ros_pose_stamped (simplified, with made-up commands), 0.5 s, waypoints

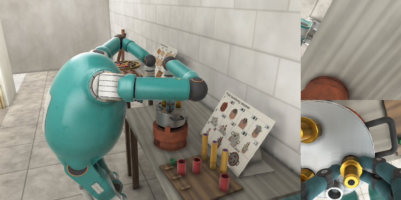R 378 -31 233, -1 0 -100, -24 -97 1, 24, tips 0 -22 145, 12 19 147, -12 18 147. L 363 245 191, 0 2 -100, 87 50 1, 126, tips 0 95 132, 12 -93 134, -12 -93 134. Base. Camera -85 -1190 769, 28 89 -37, 95 -30 -2
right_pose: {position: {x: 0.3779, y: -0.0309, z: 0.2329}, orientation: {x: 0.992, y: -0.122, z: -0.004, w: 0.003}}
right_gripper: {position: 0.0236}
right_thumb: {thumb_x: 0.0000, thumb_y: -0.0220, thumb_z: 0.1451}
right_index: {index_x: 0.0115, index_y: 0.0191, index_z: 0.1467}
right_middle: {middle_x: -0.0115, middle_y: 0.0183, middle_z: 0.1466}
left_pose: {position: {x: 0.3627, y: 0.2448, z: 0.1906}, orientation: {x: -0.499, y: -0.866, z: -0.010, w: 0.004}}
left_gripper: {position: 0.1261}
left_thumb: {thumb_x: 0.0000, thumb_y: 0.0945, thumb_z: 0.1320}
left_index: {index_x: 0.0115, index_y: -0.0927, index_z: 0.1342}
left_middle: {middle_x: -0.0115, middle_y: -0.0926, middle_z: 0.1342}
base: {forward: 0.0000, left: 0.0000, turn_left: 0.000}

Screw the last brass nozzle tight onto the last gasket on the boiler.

right_pose: {position: {x: 0.3780, y: -0.0307, z: 0.2293}, orientation: {x: 0.946, y: -0.323, z: -0.004, w: 0.002}}
right_gripper: {position: 0.0073}
right_thumb: {thumb_x: 0.0000, thumb_y: -0.0068, thumb_z: 0.1403}
right_index: {index_x: 0.0115, index_y: 0.0056, index_z: 0.1418}
right_middle: {middle_x: -0.0115, middle_y: 0.0074, middle_z: 0.1419}
left_pose: {position: {x: 0.3630, y: 0.2447, z: 0.1904}, orientation: {x: -0.499, y: -0.866, z: -0.010, w: 0.004}}
left_thumb: {thumb_x: 0.0000, thumb_y: 0.0952, thumb_z: 0.1314}
left_index: {index_x: 0.0115, index_y: -0.0935, index_z: 0.1341}
left_middle: {middle_x: -0.0115, middle_y: -0.0936, middle_z: 0.1340}
base: {forward: 0.0000, left: -0.0002, turn_left: 0.000}
